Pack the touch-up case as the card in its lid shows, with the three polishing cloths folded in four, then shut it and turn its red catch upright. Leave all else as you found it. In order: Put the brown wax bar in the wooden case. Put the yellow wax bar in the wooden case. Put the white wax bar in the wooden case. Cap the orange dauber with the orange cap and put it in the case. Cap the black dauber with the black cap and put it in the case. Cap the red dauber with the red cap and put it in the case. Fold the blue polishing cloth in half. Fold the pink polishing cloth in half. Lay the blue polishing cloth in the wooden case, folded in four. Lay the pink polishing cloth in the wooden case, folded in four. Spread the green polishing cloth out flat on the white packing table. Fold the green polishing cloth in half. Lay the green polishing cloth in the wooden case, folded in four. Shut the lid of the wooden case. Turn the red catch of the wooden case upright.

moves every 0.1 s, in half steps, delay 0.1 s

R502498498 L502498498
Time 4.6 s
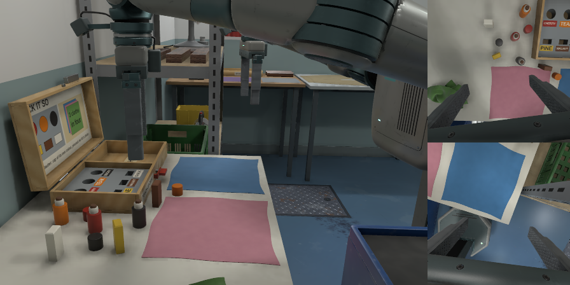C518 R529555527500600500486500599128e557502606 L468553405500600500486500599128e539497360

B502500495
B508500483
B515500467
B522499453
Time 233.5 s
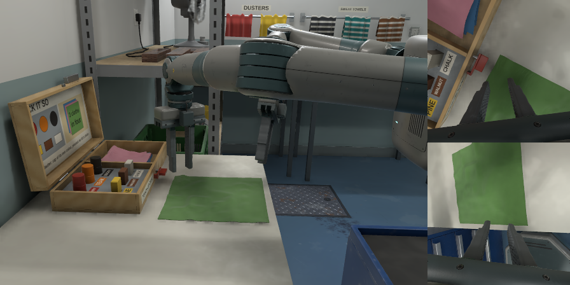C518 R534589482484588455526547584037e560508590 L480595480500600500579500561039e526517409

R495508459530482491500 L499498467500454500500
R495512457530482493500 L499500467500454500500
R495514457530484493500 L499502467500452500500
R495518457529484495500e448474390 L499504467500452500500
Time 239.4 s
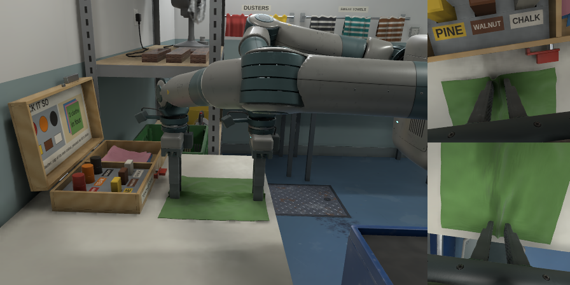C518 R531606463500600500504500600018e538505540 L478606464500600500504500600018e526521396

R502506500
hold
R502504500500500500494 L502506500500500500495
hold
L502504500
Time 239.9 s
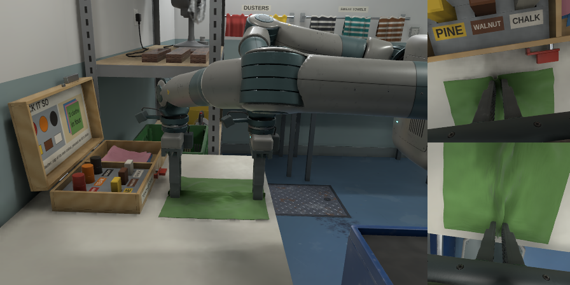C518 R531606463500600500504500600013e538505540 L478606464499600500504500600013e526521396

hold
R502504500500500502497 L502504498500500500496
R502506500500500502505
hold
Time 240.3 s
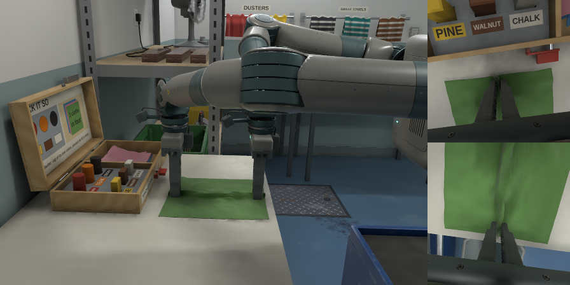C518 R531606463500600500504500600010e538505540 L478606464499600500504500600009e526521396

R502504500
R502504500500500500504 L504506501500500498497
hold
L502504500498500498504
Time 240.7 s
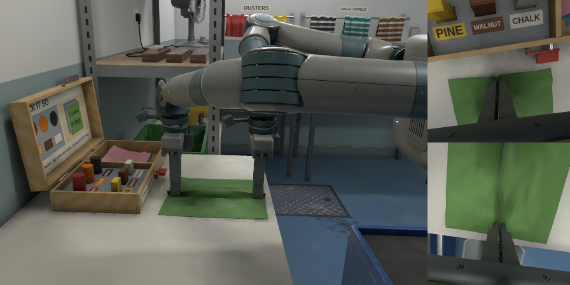C518 R531606462500600500504500600003e538505540 L478606464499600500504500600004e526521396

hold
R502504502502500500504 L502504498500500500497
hold
R502506502 L502506498
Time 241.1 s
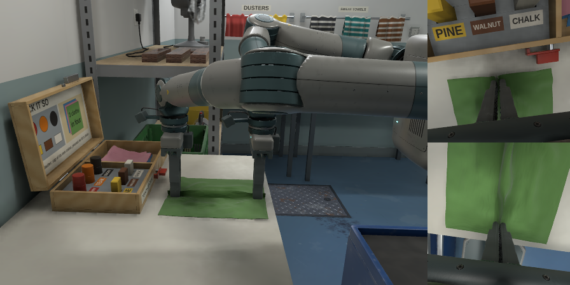C518 R531606462500600500504500600002e538505540 L478606464500600500504500600002e526521396

hold
R502504502500500500500
hold
hold
R502490502 L502490498
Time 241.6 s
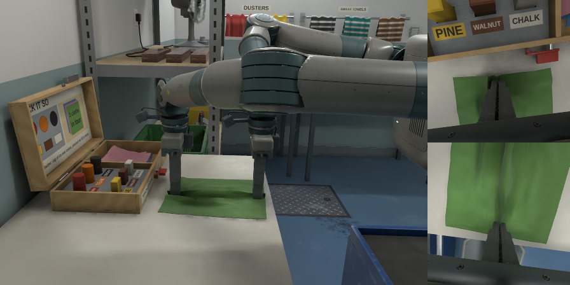C518 R531606462500600500504500600002e538505540 L478606464499600501504499600002e526521396

R502476502 L502476498
R502458500 L502458498
R502446498 L504444501498498500500
R504442499 L506438501
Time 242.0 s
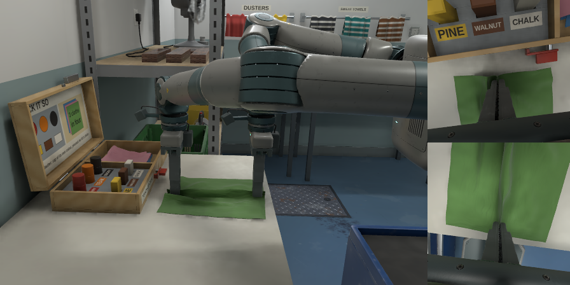C518 R531603463500600500504500600002e539503541 L478604464500600500504500600002e526519395

R502442500 L504440501
R502440500 L502440500
R502442500 L502442500
R502440502 L502440500e503472509
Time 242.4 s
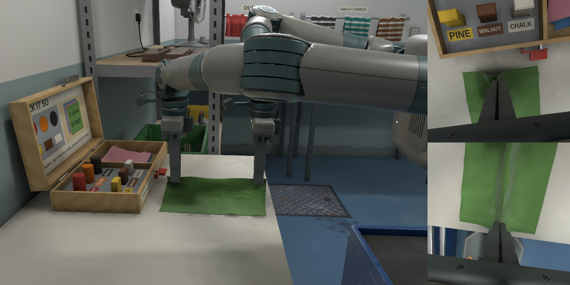C518 R531595463500600500504500600002e540498542 L478595464500600500503500600002e527515395

R501440504500498498500e512468510 L504440503e504468511
R502442511 L503440509
R502442514 L504442515
R505446521500500500500 L503444521
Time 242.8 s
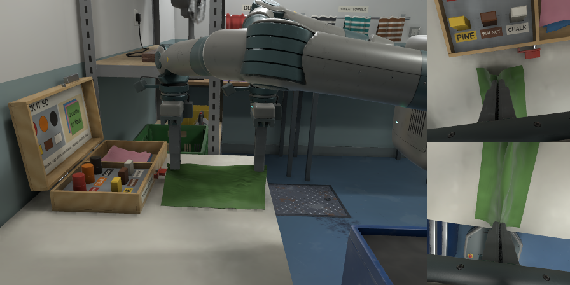C518 R531586463500600500503500600002e542493543 L478586464500600500503500600002e527510396

R504448525 L504448525
R504454527 L504452527
R504458527 L504458527
R503470519 L503470519
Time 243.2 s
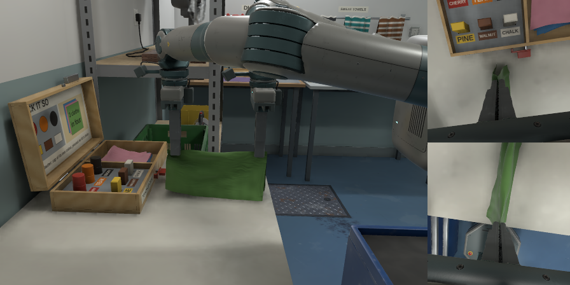C518 R531578467500600500504500600002e545489547 L478578468500600499503501600002e528506399

hold
hold
hold
hold
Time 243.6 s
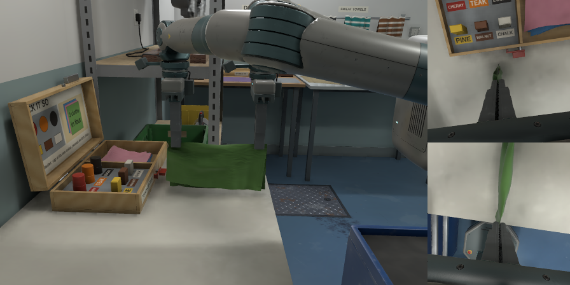C518 R531574469500600500503500600002e546487550 L478574470500600499503501600002e528504401

hold
hold
hold
hold
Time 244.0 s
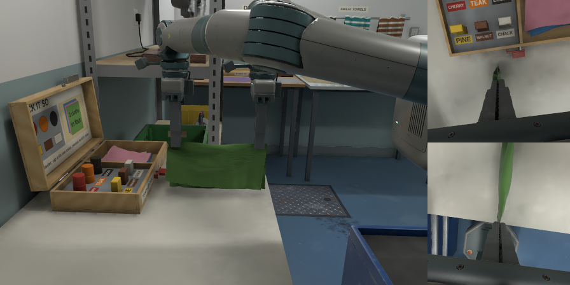C518 R531574469500600500503500600002e546487550 L478574470500600500503500600002e528504401

hold
hold
hold
hold
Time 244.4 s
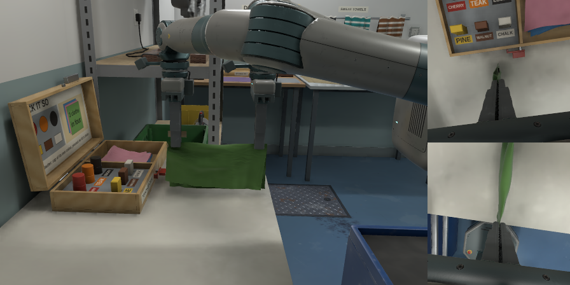C518 R531574469500600500503500600002e546487550 L478574470500600500503500600002e528504401

hold
hold
R502508486502500500500 L502506486502500498500
R503516472506500501500 L503516472506502499500
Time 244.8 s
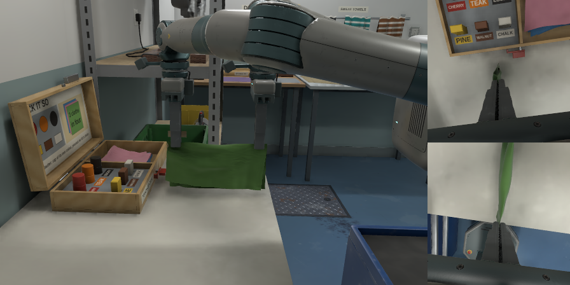C518 R531574469500600500503500600002e546487550 L478574470500600500503500600002e528504401

R501526458508500501500 L501526458508502499500
R501530447510500502500e480510424 L500532449510502500500e501522435
R499534445510500500500e479512417 L499534447512500500500e503524436
R501536445510500502500 L501536447512500498500
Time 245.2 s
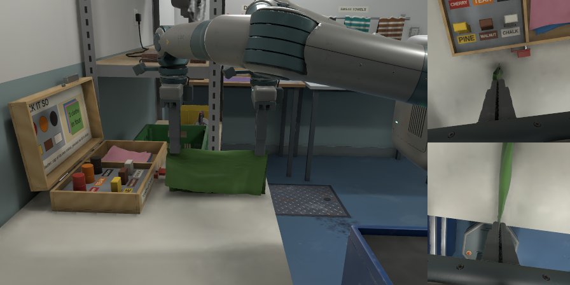C518 R531577464500600504503496600002e544488542 L478578465500600503504497600002e528506394

R501538447510500502500 L501538447512500498500
R500542449510500502500 L500540449510500500500
R500542449510500500500 L500542449510500500500
R500544449510500500500 L500542451510500500500
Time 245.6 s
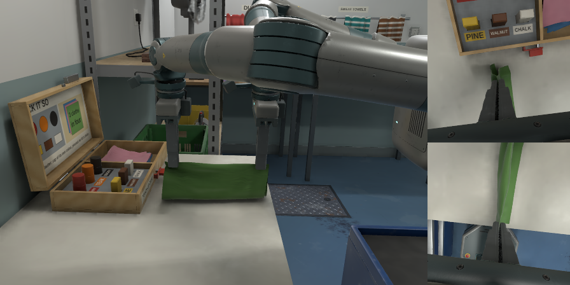C518 R531583455500600509504491599002e541490529 L478584457501600509504491599002e529510383

R500542449510500500500 L500542449510500500500
R500542451510500502500 L500542451510500500500
R500544451510500502500 L500542451510500500500
R500544451510500502500 L500542451510500500500e512532451
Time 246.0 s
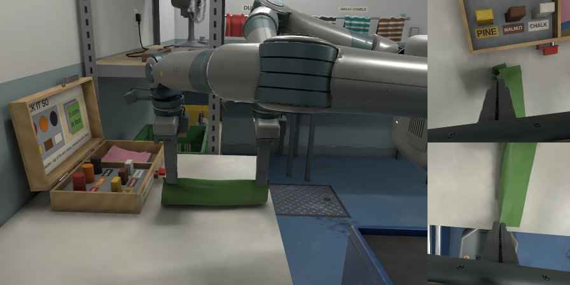C518 R530591447501599516504484599002e540496514 L477591448501599515504485599002e531517371

R500544451510500500500 L500542451510500500500
R500542451510500500500 L500542451510500500500
R500540451510500500500 L500542451510500500500
R500538449508500501500 L500538449510500500500
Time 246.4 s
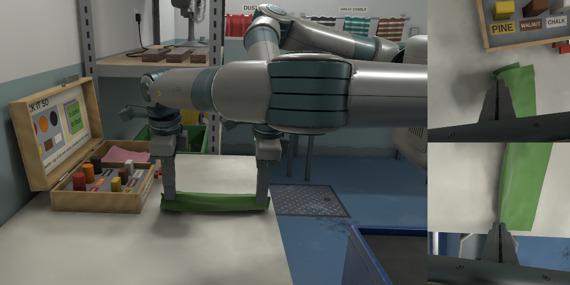C518 R530597440501598521504479598002e540501505 L477597441501598520504480598002e533520365

R500534451506500501500 L500532451508500501500
R499526455506498501500 L501526456506500501500
R501518468 L501516470504500501500
hold
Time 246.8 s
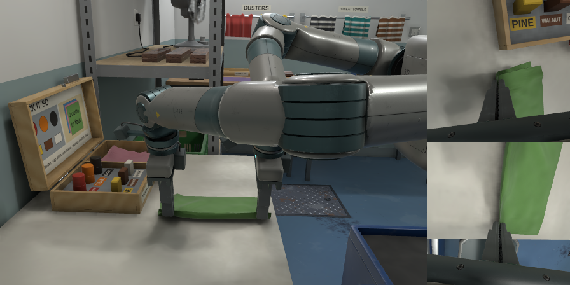C518 R530603432501597525504475597002e541507494 L477603434501597525504475597002e536525358

hold
L502498498
hold
hold
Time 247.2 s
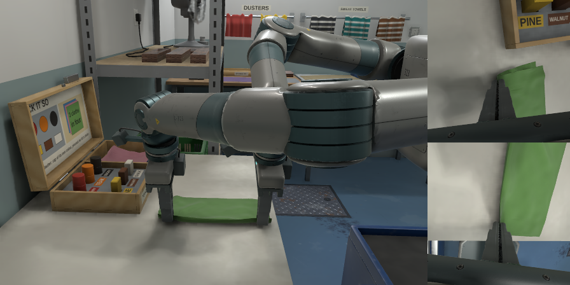C518 R530604430501597526503474597002e542508491 L477604432501597526504474597002e537526356

hold
hold
R502498498500500500512 L502498498500500500512
R501498492500500500526 L501498492500500500526
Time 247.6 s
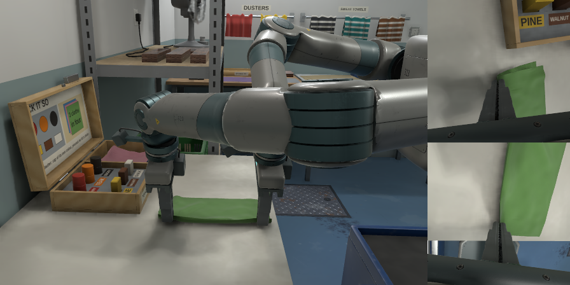C518 R530604429501597526503474597002e542508490 L477604431501597526504474597002e537526356

R502496488 L502496488
R500494486500500500512 L500494486500500500512
R500490486 L502490486
R500488488e507494481 L500486488
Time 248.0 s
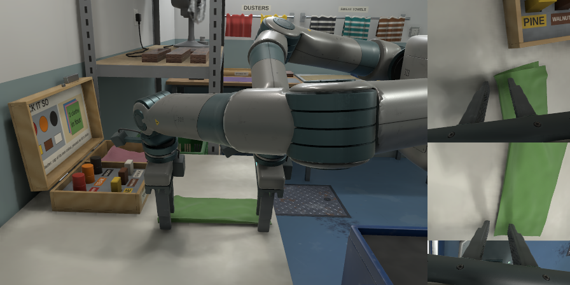C518 R530604428501597526503474597040e542509489 L477604430501597526504474597040e537526355

R501478492e506488489 L501478492
R503470496 L503470496
R502474500
L502484500
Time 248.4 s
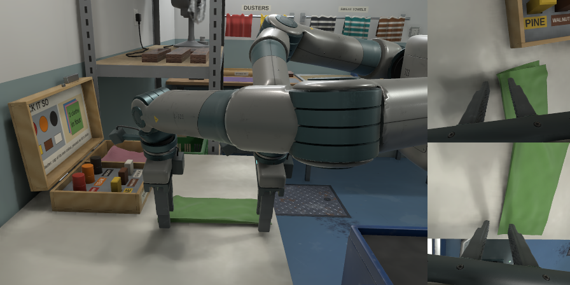C518 R530602426501597526503474596040e543507487 L477602428502597526504474597040e538525354

hold
hold
hold
hold
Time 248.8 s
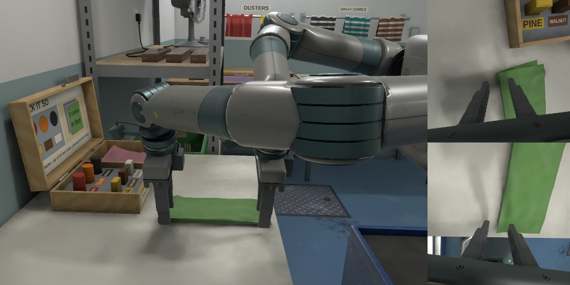C518 R530600426501597526503474596040e543506487 L477600428502597526504474597040e538524353

hold
hold
R504498503 L504496503
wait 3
L502498502
hold
hold
R508486512496500501500 L508492503498510502503
R514472523494502501500 L513484506493522503505
R524450539488502500500 L521476510491534503500
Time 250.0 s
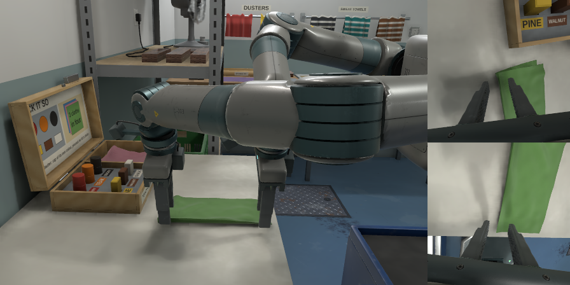C518 R530599427501597525503475597040e543504490 L477600428502597525506475597045e538524354

R531432554486502500500 L524472512489540504500e490478523
R537424571482500501500 L526472513487542504500
R540424586482500501500 L526474513487544504504
R542434600484500499500 L526476513489546504500
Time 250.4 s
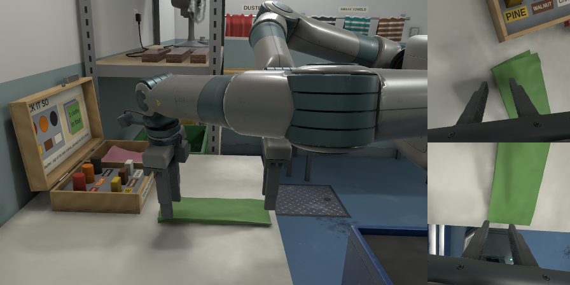C518 R534591433500598519504481598040e542497501 L480596429504598520523479595045e537521356

R540444612486500500500e506452645 L526480513491546505500
R537456620488500498500e510464646 L528484515491546505500
R536464624490500498500e518468649 L530488515493546505500
R536468626490502498500e523476650 L532492517493548505500
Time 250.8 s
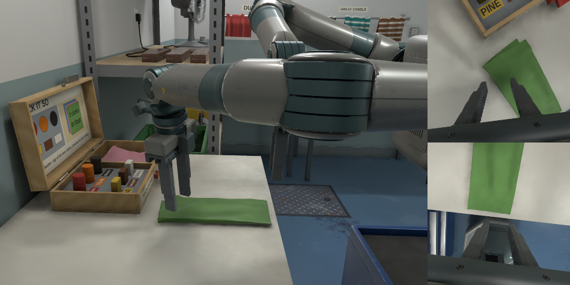C518 R539582449499599510504490599040e542489523 L483593431506599514546485587049e536519359

R535470628490502498500e531482651 L532496517495548505500
R535470628490500498500 L530496517495546505500
R535470628492500499500 L530498517497546506500
R535472628492500499500 L532498517497546506500
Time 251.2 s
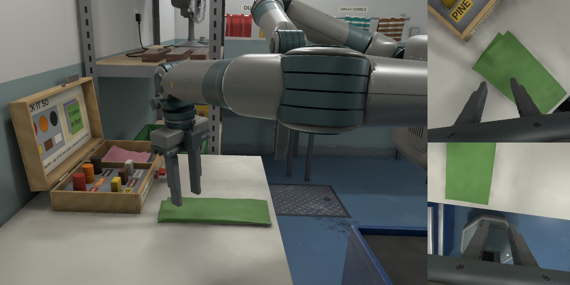C518 R544577468500600504504496600040e546485546 L488593434506599509567489573049e535518360

R535476630494502499500e561502646 L531500519497548506500
R537480630496502499500e570504641 L531500519497548506500
R537482630498502500500e575508634 L531500519497548506500
R539486630e581514631 L532500517497546506500
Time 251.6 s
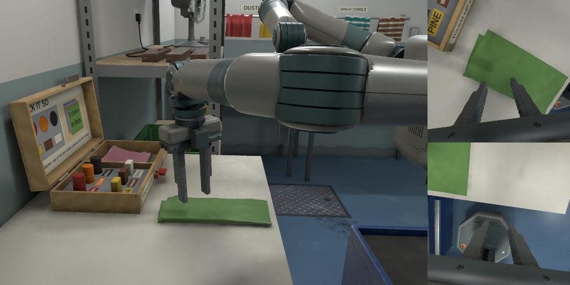C518 R549573490500600500505500600040e558484575 L493593437504600506585493552049e535517361

R539486628500502500500e588518626 L530500517497546506500
R541488629500504500500e597522624 L530500517497546506500
R541488629e604528619 L530500517495546503500
R538490622502504498500e603530611 L532500517495548503500
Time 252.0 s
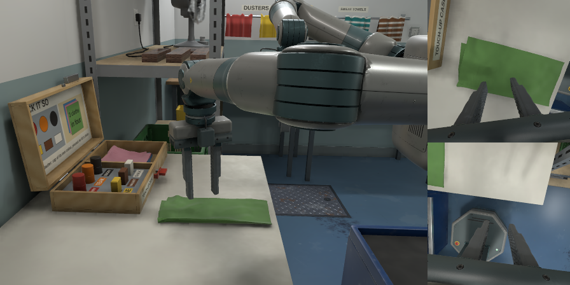C518 R555571511499600499506501600040e573487595 L497593440503600503596497529049e534517362

R536490613 L530500517497546504500
R529492592 L528500515497542506500e496494512
R523492569 L524500512497536504500
R515494541 L517500509499526504500
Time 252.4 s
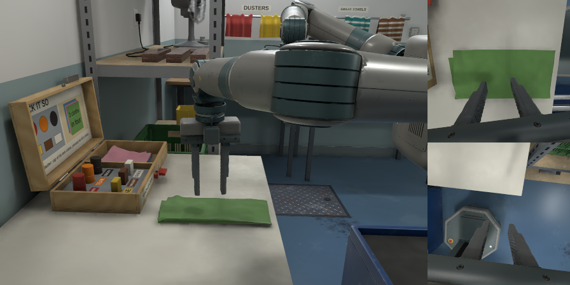C518 R560570526500600499507501600040e585491607 L501593442501600501600499508049e534517364

R509496522
hold
L502498498500502500500
L502498498
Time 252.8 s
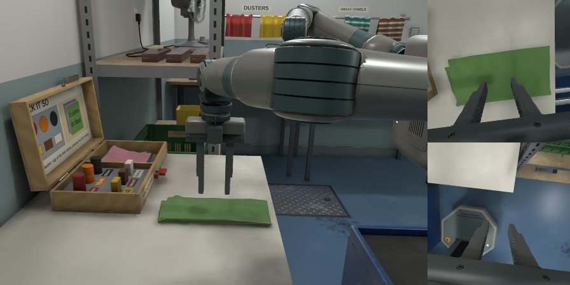C518 R561570532500600499507501600040e590493611 L503593443500600500600500497049e534516364

hold
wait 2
R501498496
L501500496
hold
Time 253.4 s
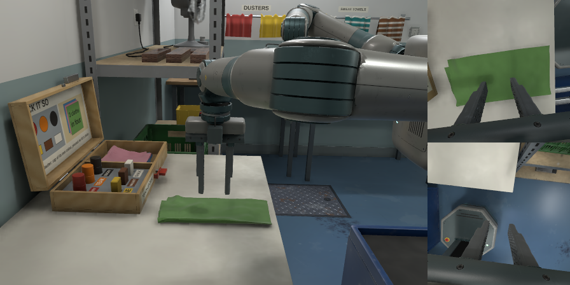C518 R561570532500600500507500600040e590493611 L503593443500600500600500496049e534516364

hold
hold
L502498498
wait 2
L503498496
L505498495 B501500498
L508498489500498500500 B502500496
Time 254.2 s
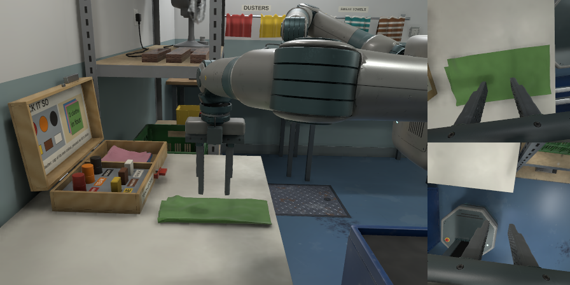C518 R561570531500600500507500600040e590493611 L503594443500600500600500496049e534516364

L511498484500496500500 B503500494
L512498478 B504501492
L517498470500494500500 B505501489
L520498465500494500500 B505501487
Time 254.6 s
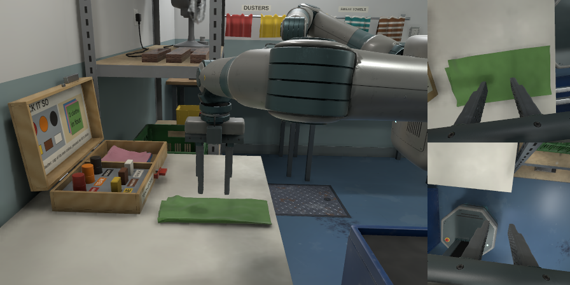C518 R561570533500600500509500600040e591493612 L502594443500600500600500496049e532516364

L523498459500492500500 B506500486
L526498456500492500500 B507500484
L529498450500490500500 B508501483
L531500446500490500500 B509501481
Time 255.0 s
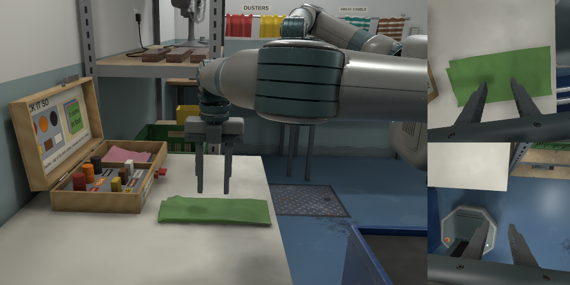C518 R562570537500600500514500599040e596493615 L502594444500600500600500496049e526516363

L534498441500488500500e525498447 B510501480
L537498439500488500500e528498444 B510501478
L537498437500488498500e530496440 B510501477
L540498434500488498500 B510501477
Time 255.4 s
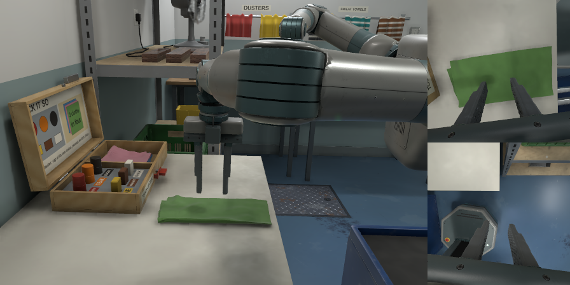C518 R562570543500600500520500598040e601493618 L501594444499600500600501496049e520516362

L540498430500488498500 B511501476
L543500428500486500500 B511501476
L543500428498486500500 B511501475
L543500428498486500500 B511501475
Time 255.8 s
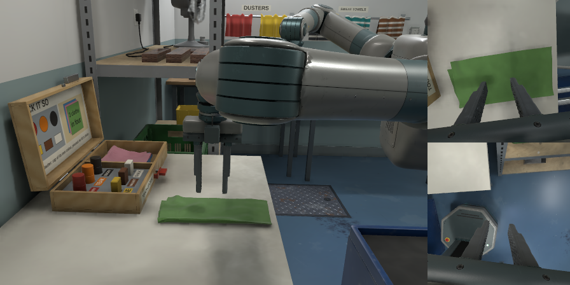C518 R563570548500600500526500597040e606493621 L501593444500600501600500495049e515516361

L543498428498486500500 B511501475
L541498428500486500500 B511501476
L540498430500486500500 B511501477
L540498432500488498500 B510501477
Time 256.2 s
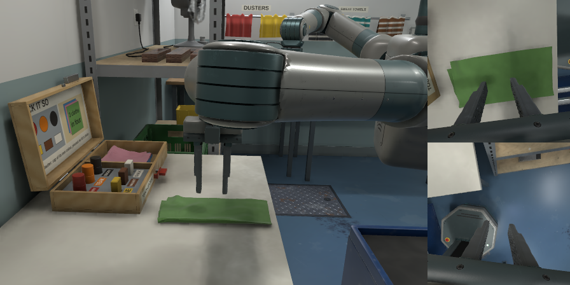C518 R565570555500600500534500594040e615493625 L501594444499600500600501496049e508517359

L539498436500488498500 B510500478
L537498437500488498500 B510500479
L534498441498488500500 B509501481
L531498446498490500500e533500451 B508501482
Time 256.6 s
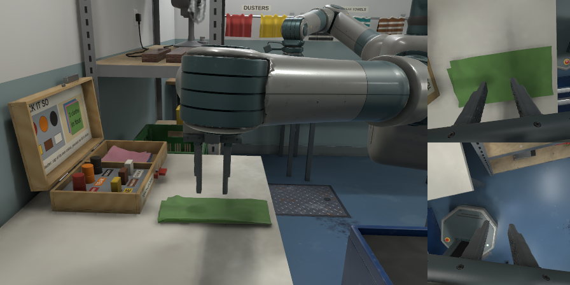C518 R567570561500600500539500592040e621493627 L501594444500600501600500496049e504519359

L531498448500492500500 B507501483
L528498454500492500500 B507501485
L525498460500492500500 B506501487
L520500465 B505500489
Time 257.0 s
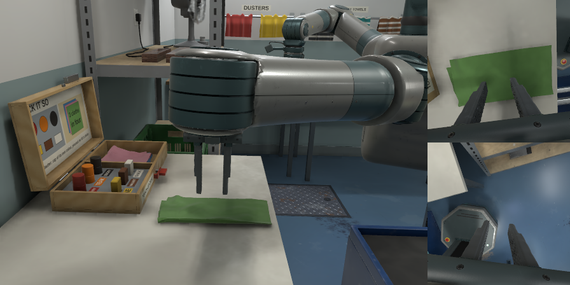C518 R569570565500600500543500590040e624493628 L502593443500600501600500496049e502519358

L517500470498494500500 B504500491
L516498476 B503500493
L511498482500496500500 B502500495
L508498487
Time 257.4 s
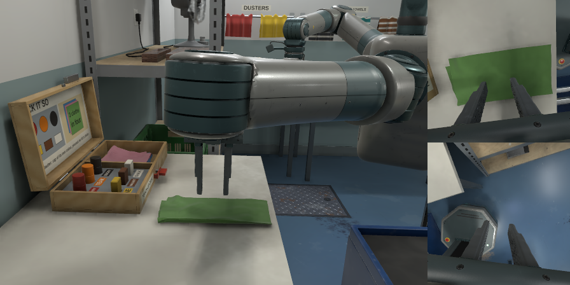C518 R570570567500600500546500589040e628493629 L502594443500600500600500497049e500520358

hold
hold
hold
hold
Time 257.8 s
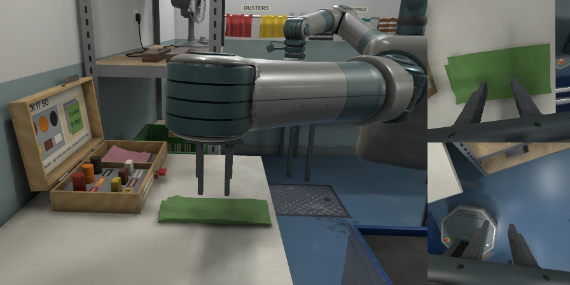C518 R570570567500600500546500589040e628493629 L502594442500600501600500497049e501520357

L502512502
L504524503
L504538503
L506542503
L504538503500502500500
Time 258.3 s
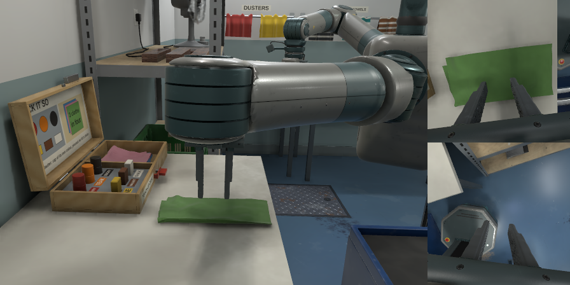C518 R570570567500600500546500589040e628493629 L503598442500600500600500497049e500522358

L504532503
L502528502
L502524500
L502516500
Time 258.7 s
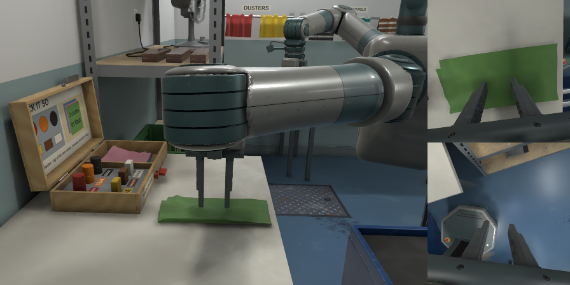C518 R570570567500600500546500589040e628493629 L503602443500600500600500496049e499524358

hold
L502502500
hold
hold
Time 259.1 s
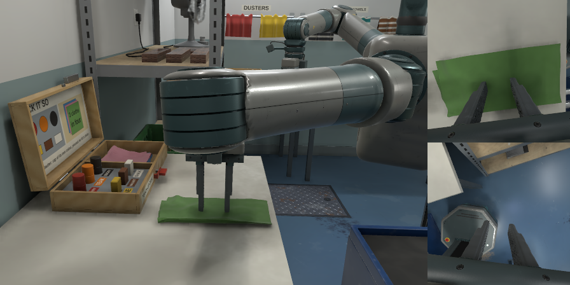C518 R570570567500600500546500589040e628493629 L503605443500600500600500496049e499525359

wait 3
L502498500
hold
hold
L502500500
L502504500
L502506500
L502508500
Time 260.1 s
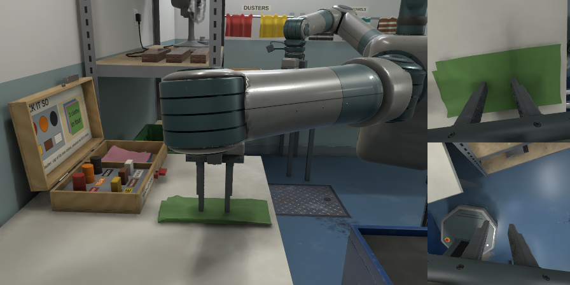C518 R570570567500600500546500589040e628493629 L503605443500600500600500496049e499525359

L502508500
L502508500
L502510500
L502508500
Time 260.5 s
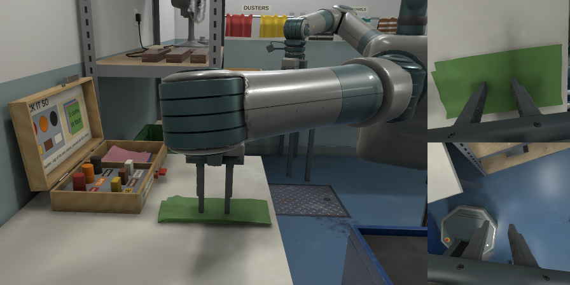C518 R570570567500600500546500589040e628493629 L503606443500600500600500496049e499525359

hold
L502506500
hold
L502504500
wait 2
L502504498500500500493
hold
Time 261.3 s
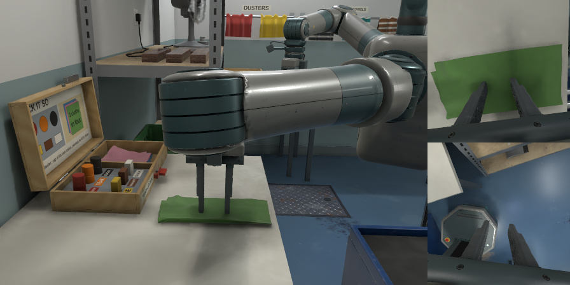C518 R570570567500600500546500589040e628493629 L503606443500600500600500496049e499525359

L502506498
hold
L502506498500500500494
hold
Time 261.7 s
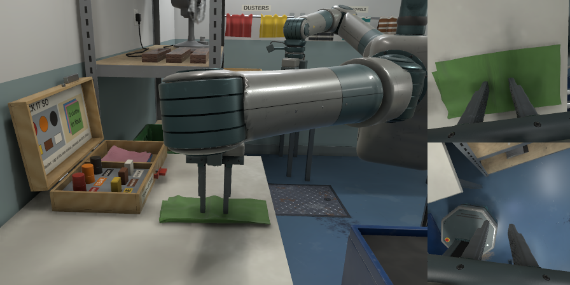C518 R570570567500600500546500589040e628493629 L503606443500600500600500496037e499525359

L500506498500500500494
hold
L500506498500498500495
hold
